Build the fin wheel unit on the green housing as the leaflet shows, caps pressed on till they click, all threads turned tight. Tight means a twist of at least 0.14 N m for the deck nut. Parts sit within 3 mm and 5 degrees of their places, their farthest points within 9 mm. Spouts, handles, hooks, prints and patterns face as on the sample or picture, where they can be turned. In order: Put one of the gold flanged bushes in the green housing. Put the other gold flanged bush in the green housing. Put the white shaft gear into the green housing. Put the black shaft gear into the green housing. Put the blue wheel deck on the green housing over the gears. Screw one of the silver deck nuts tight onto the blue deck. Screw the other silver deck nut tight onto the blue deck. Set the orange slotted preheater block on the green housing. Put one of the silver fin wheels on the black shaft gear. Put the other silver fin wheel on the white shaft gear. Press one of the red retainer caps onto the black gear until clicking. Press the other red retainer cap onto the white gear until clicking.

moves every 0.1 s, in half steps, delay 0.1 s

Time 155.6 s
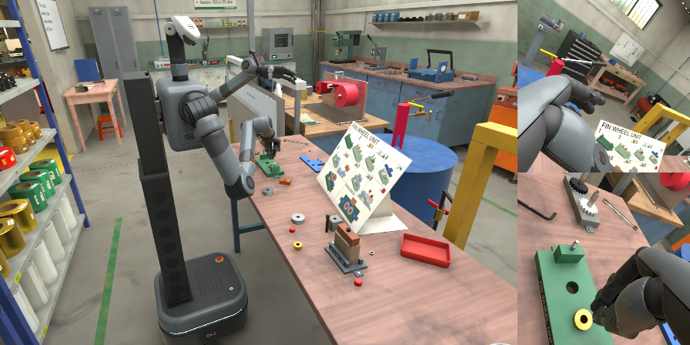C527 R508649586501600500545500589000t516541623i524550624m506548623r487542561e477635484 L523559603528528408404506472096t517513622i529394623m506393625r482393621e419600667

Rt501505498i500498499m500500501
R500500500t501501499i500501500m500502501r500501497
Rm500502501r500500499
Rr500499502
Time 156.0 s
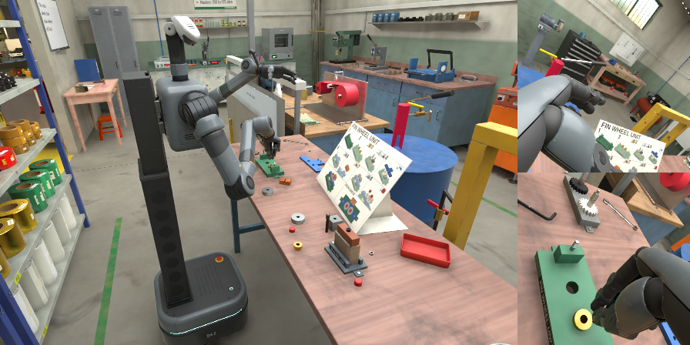C527 R508649586501600500545500589000t516540623i524551624m506549624r486543557e477635484 L522559602528528408404506472096t517513622i529394623m506393625r482393621e419600667

R498502500i500499500r500499503
Rr500499503
hold
Rm500499500
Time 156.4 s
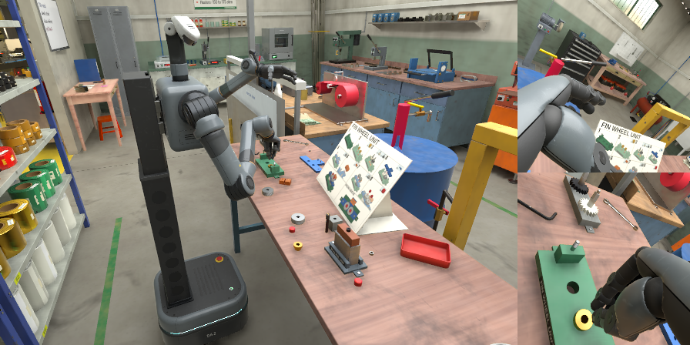C527 R508649586501600500545500589000t516540623i524552625m506550624r487541560e477635483 L522559602528528408404506472096t517513622i529394623m506393625r482393621e419600667

R508494497t501500500i500501500m500502500r500500501
R520484493t500489501i501512501m500513501r500499503
R532474476500502500500t500478501i502526502m500523501r500499505
R543468451500504500500t500477500i502520500m500525500r500499505 L500500502
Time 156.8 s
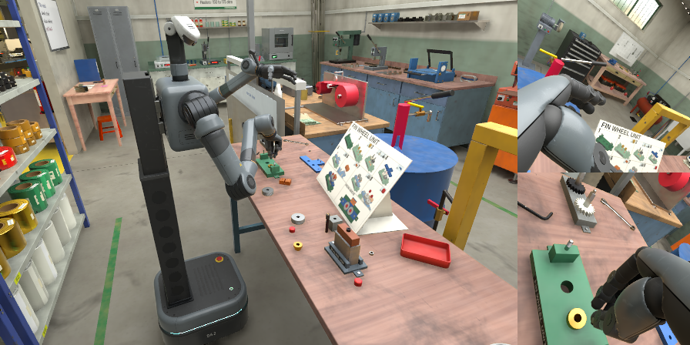C527 R511647585501600500545500589007t517534623i524558625m506558625r487541563e478634484 L522559602528528408404506472096t517513622i529394623m506393625r482393621e419600667

R545468427500504500500t500484500i502516499m500517500 L500500500
R540472413500504500500
R534478406500506500500m500503500
R531484402500506500500
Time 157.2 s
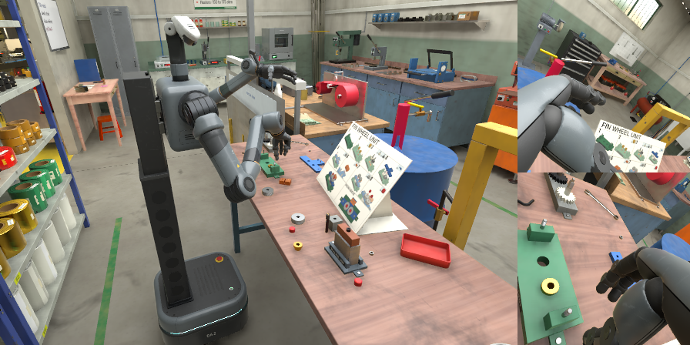C527 R520641569501600500548499588047t517515624i526579625m506579625r487540567e478631474 L523559602528528408404506472096t517513622i529394623m506393625r482393621e419600667

R527488400500504500500
R523490399500504500500
R521492399498506502500e450482444
R519494399498506502500e445482452
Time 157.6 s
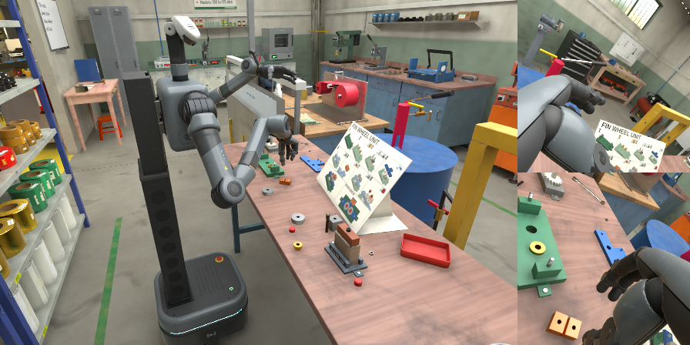C527 R525638547501600501551499586049t516514624i527579625m506579625r487540567e470627459 L523559602528528408404506472096t517513622i529394623m506393625r482393621e419600667

R517494399500504500500e438498472
R515496397500504500500e432512493
R513498397498504500500e438506494
R513500397498506500500e447492484
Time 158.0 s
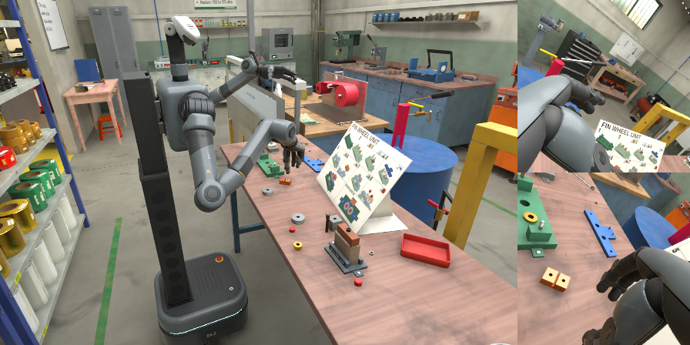C527 R529637525500600501554499584049t516514624i527579625m506579625r487540567e456626452 L523559602528528408404506473096t517513622i529394623m506393625r482393621e419600667

R511502397e453490483
R509502396500504500500
R509504398500506500500
R507506396498506502500
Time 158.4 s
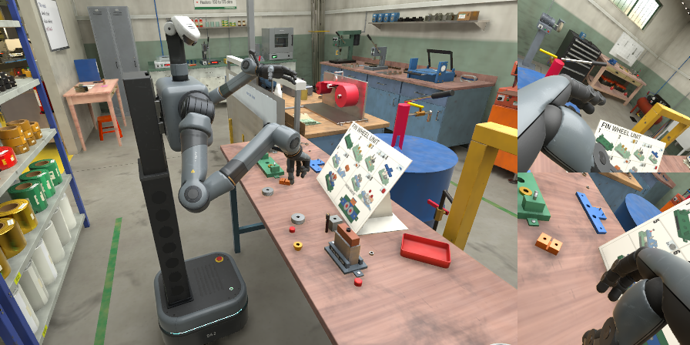C527 R531637502501600501557499582049t516514624i527579625m506579625r487540567e445625449 L523559602528528408404506472096t517513622i529394623m506393625r482393621e419600667

R505506396498504502500
R505508396500504500500
R503510396500506500500
R499512398
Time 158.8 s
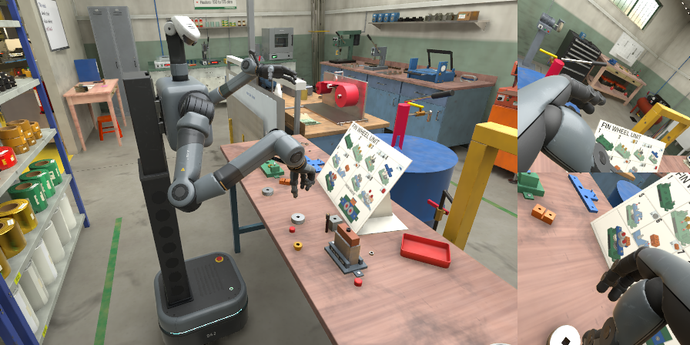C527 R532639479501600501560499580049t516514624i527579625m506579625r487540567e438622447 L523559602528528408404506472096t517513622i529394623m506393625r482393621e419600667

R497514400498504500500
R495516397498506500500
R491520399
R485524401500504502500
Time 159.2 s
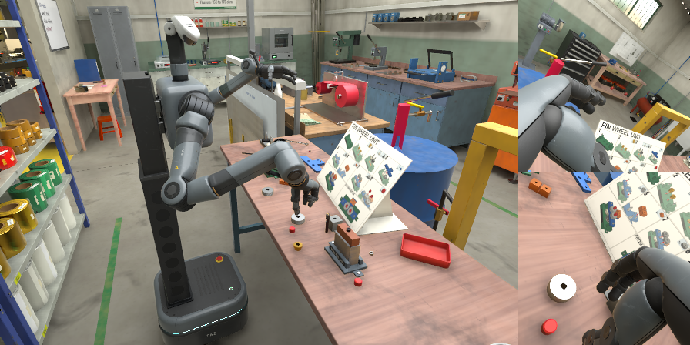C527 R531642457501600501563499578049t516514624i527579625m506579625r487540567e434620445 L523559602528528408404506472096t517513622i529394623m506393625r482393621e419600667

R478530408500506502500
R471538420498506500500
R468538442498504500500
R470530466
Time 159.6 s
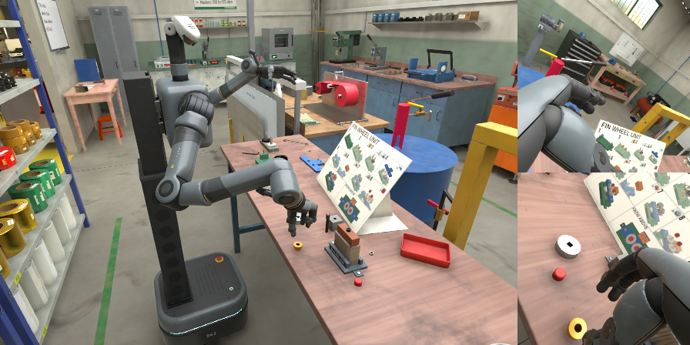C527 R526649438500600501565499576049t516514624i527579625m506579625r487540567e431618444 L523559602528528408404506472096t517513622i529394623m506393625r482393621e419600667

R481520487500502500500
R492510497
hold
hold
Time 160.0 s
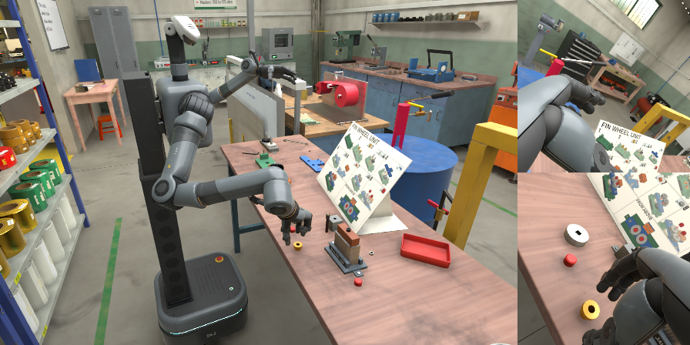C527 R523653435500600501566499575049t516514624i527580625m506579625r487540567e428619446 L522559602528528408404506472096t517513622i529394623m506393625r482393621e419600667

R509512509498500500500
R517528517496500500500
R515538517
R511540513
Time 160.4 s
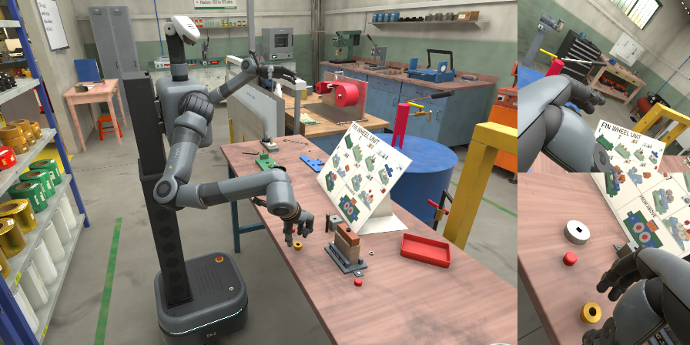C527 R525657438500600499566501575049t516514624i527580625m506579625r487540567e429620446 L522559602528528408404506472096t517513622i529394623m506393625r482393621e419600667

R506534506
R500524502500500498500
R498514500
hold
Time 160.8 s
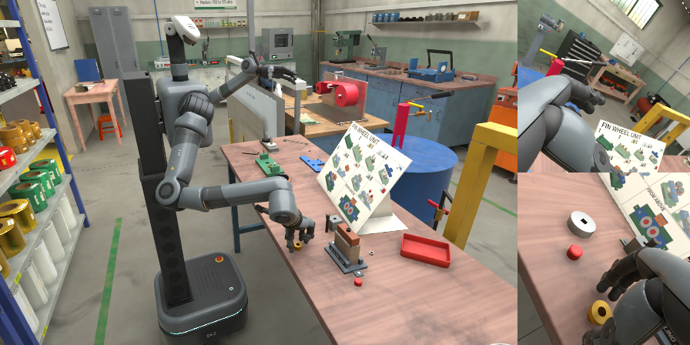C527 R526663439501600499566500575049t516514624i527579625m506579625r487540567e429621448 L523559602528528408404506472096t517513622i529394623m506393625r482393621e419600667

hold
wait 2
Rt500504500i500497500m500497500
Rt500510500i499491500m500491500
Rt500513500i499487500m500488500
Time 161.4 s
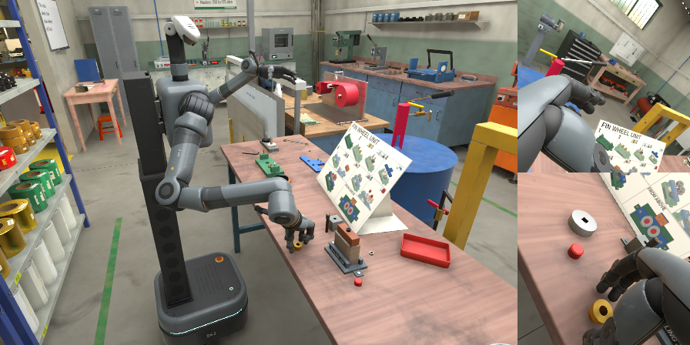C527 R526664439501600499566500575045t517516624i526578625m506578625r487540567e429622448 L523559602528528408404506472096t517513622i529394623m506393625r482393621e419600667

Rt500511500i499487500m500488500
Rt500509500i499493500m500495500
Rt501500500i500495500m500495500
Rt502513496i499492497m500494497r500500499
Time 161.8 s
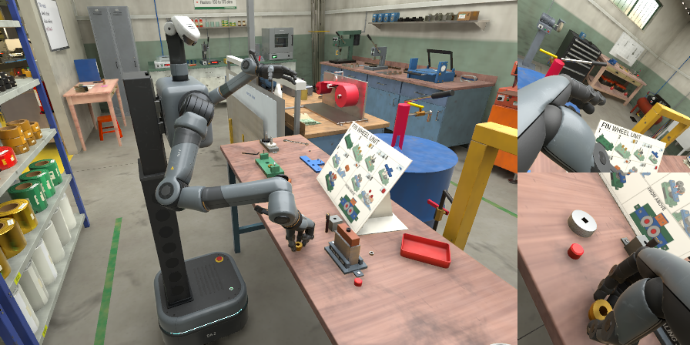C527 R526663439501600499566500575023t516527624i525566626m506567625r487540567e429622448 L523559602528528408404506472096t517513622i529394623m506393625r482393621e419600667

Rt503526490i499485495m500487494r500500497
Rt504533487i499484494m500486493
Rr500500497
Rt504532487i499482494m500484494r500500497
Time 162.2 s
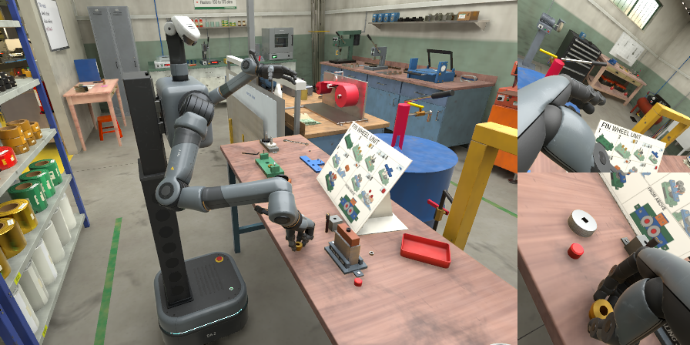C527 R526664439501600499566500575019t517528623i525564625m506565624r487540564e429622448 L523559602528528408404506472096t517513622i529394623m506393625r482393621e419600667

Rt504531488m500485494r500500497
Rt504529489i499483494m500486494r500500497
R500496500t504525491i499485495m500487495r500500497
R504484502t503522493i499487496m500489496e506502500
